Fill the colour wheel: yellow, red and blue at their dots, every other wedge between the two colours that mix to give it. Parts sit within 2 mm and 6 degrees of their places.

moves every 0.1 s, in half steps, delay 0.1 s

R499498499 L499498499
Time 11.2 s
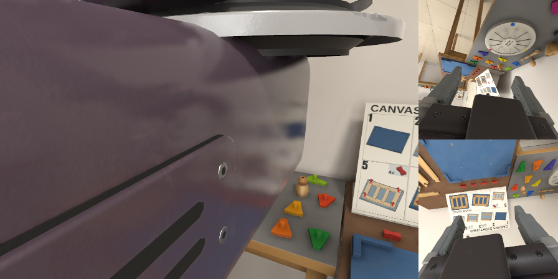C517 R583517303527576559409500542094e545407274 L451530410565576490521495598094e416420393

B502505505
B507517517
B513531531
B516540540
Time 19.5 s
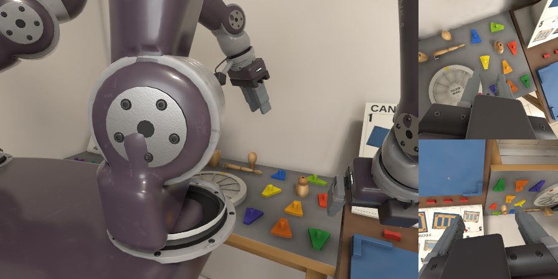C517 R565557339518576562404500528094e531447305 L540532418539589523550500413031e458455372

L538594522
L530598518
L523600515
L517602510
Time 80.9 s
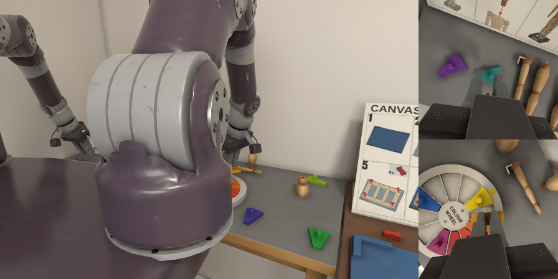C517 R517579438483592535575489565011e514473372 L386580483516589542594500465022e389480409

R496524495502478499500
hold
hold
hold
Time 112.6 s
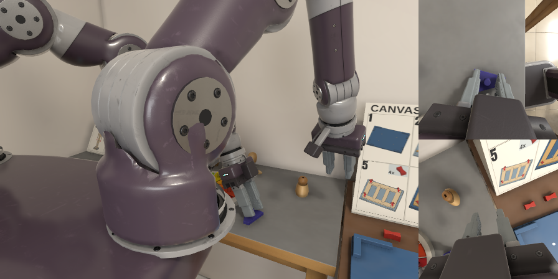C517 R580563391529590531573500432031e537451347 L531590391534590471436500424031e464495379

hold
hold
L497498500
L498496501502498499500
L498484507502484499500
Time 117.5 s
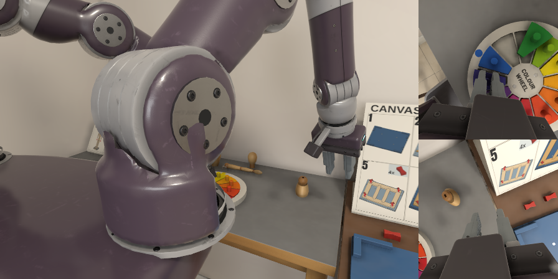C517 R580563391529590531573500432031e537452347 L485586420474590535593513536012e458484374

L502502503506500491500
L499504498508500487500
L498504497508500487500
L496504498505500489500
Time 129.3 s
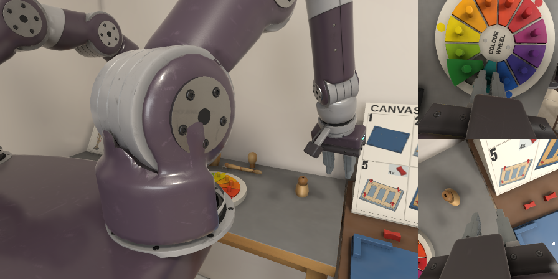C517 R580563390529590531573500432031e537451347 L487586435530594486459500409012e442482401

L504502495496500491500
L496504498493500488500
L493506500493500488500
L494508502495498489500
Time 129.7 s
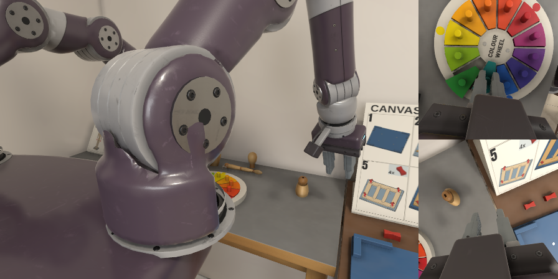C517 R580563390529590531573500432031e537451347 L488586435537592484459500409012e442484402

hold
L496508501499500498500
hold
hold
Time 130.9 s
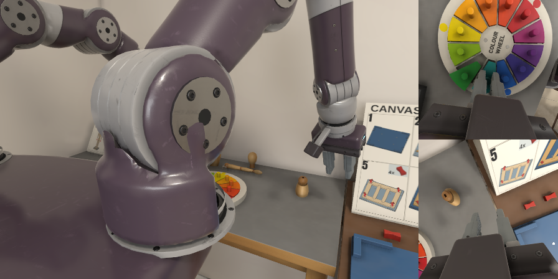C517 R580563390529590531573500432031e537451347 L487583436530594487459501409012e442480401

hold
hold
hold
L496498498
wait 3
L499504498498498501500
L499512498500496503500
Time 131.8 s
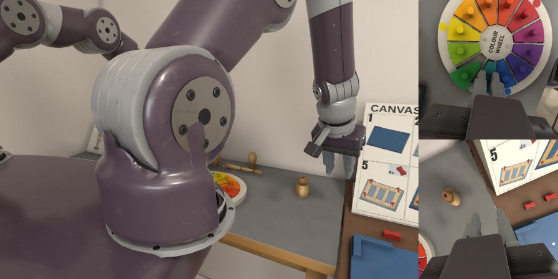C517 R580563391529590531573500432031e537451347 L486583436530594487459501409012e442480401

L499514498
L500514497500498500500
L506508495499498498500
L510504493498500494500
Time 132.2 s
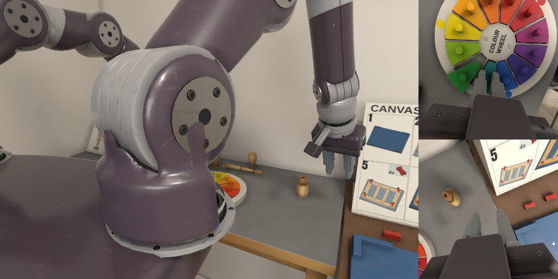C517 R580563391529590531573500432031e537451347 L487586436529595487461500408012e443482401

L504502495496500491500
L499504496493500488500
L499506498492500486500
L499506498493500488500
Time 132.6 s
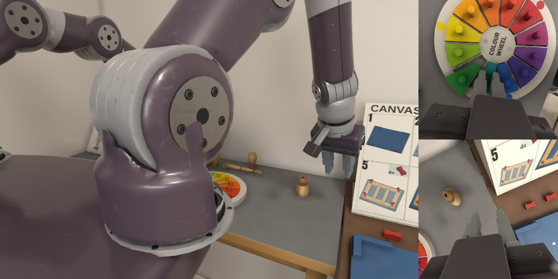C517 R580563391529590531573500432031e537451347 L487587435535593485461500408012e442484402

hold
hold
L500502497500500500511
hold
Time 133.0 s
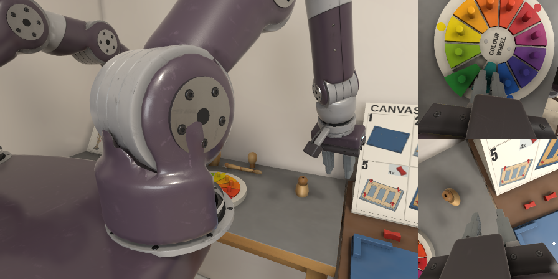C517 R580563391529590531573500432031e537451347 L487587436540590482461499408012e440486404

hold
hold
L496492498500498500500
L493470498500486500500
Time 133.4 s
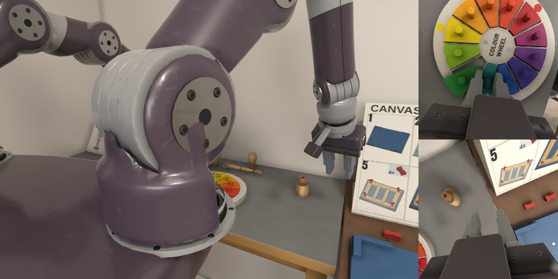C517 R580563391529590531573500432031e537451347 L488588435539590482461499408023e440486404

L489446495500474500500e490440483
L481436487501468502500
L475440483501468502500
L482464489498480501500
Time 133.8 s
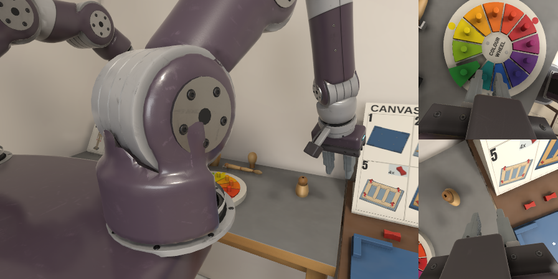C517 R580563391529590531573500432031e537451347 L486579434541590490477500403023e438475400

L492486496498494501500
hold
hold
hold
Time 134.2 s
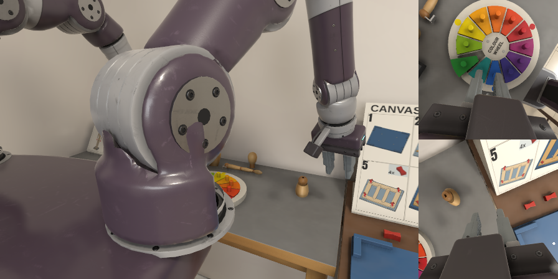C517 R580563391529590531573500432031e537452347 L484574433542591493486499401023e436470397

hold
R498498497500500500540 L478480487500486500540
R497498500500500500540 L459462475501472502540
R496496498500500500540 L449456468501466502540
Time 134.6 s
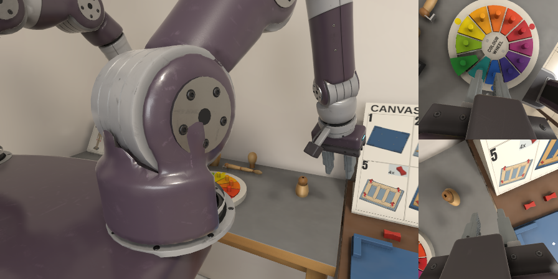C517 R580563391529590531573500432048e537451347 L482573432542591495490499401027e435468395

R498496497500500500522 L447464465501466502536
L447472465500468503500
L449478468500470503500
L467486479498480501500
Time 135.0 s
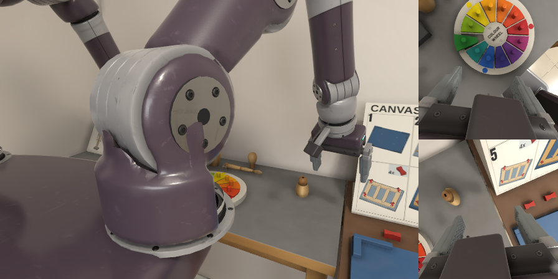C517 R580563390529590531573500432094e537451347 L471565425541591506515500401094e428456385

hold
hold
hold
hold
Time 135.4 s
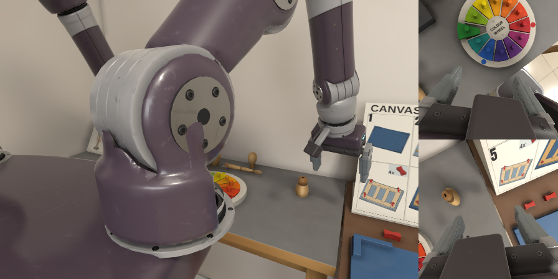C517 R580563390529590531573500432094e537451347 L467563423539591509523500403094e426454381

hold
R496498498
R494496499
hold
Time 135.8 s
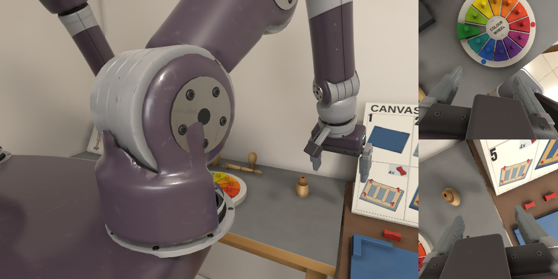C517 R580563390529590531573500432094e537451347 L467563422539591509523500403094e426454381

hold
hold
L519502519503496500460
L540506540506494501460
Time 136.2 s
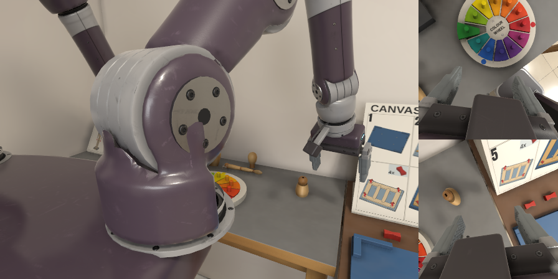C517 R580563390529590531573500432094e536451347 L468563423539591509524500403094e426454381

L559510561507494502460
L572516571507492502475
L577526575507492500500
L568536569507492500500
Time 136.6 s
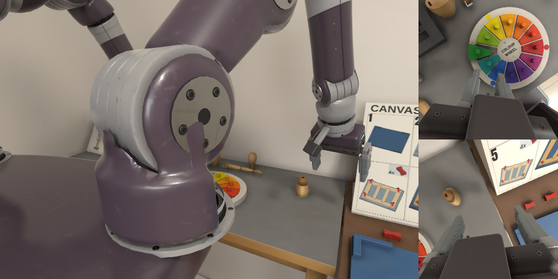C517 R580563391529590531573500432094e536451347 L481567437537592515529504404031e434459389

L549546551508492501500
L528548529509492498500
L512528513506496498500
hold
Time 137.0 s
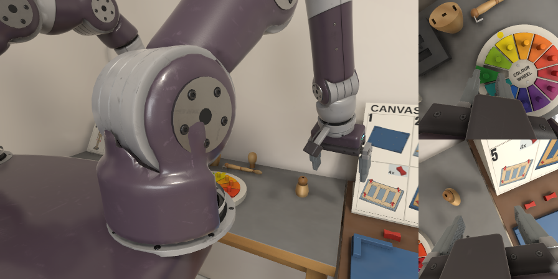C517 R580563391529590531573500432094e536451347 L491577446535591521533509406031e443471396

hold
L497498500
L497504500
L498522501502500499500
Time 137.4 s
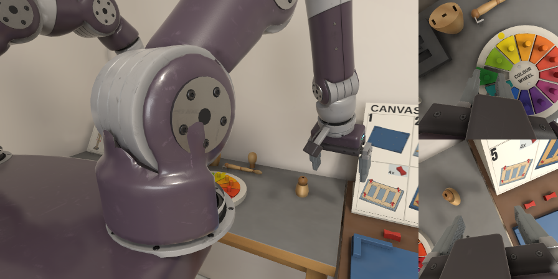C517 R580563390529590531573500432094e536451347 L491577446535591522533510406031e444472397

L500542503
L500540503502500499500
L498530501
L499514498
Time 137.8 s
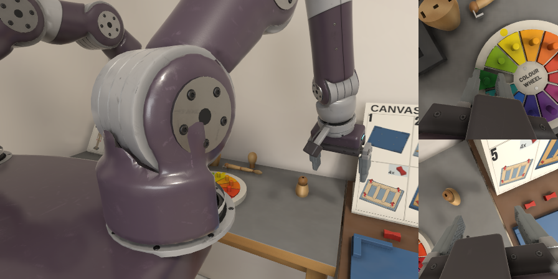C517 R580563391529590531573500432094e536451347 L491585447536591522533510406031e445478398

L498504497
hold
hold
L497498500500500497469
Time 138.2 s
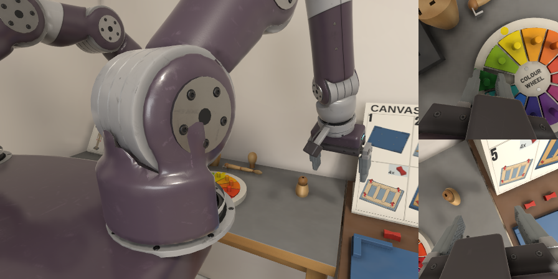C517 R580563390529590531573500432094e536451347 L491586447536591523533510406031e445480398

hold
L497498500500500500500
L499498498
L499494498
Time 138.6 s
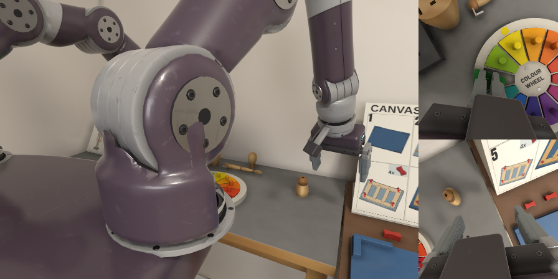C517 R580563390529590531573500432094e536451347 L491586447536590523533510406012e444480398

L498470497500496500500
L499446496501494502500
L505446489501494502500
L508466484501494502500
